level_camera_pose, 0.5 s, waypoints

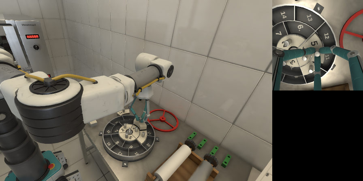R 56 461 494, 1 100 0, 100 -1 -5, 9, tips 0 -12 199, 9 5 199, -9 5 199. Base. Camera 543, 4 51 86, 100 -7 0
R514615373501600500600499495009t500500500i500500500m500500500 B500500500

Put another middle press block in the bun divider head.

R514618374500600501600500494000t500511496i487491494m513492495
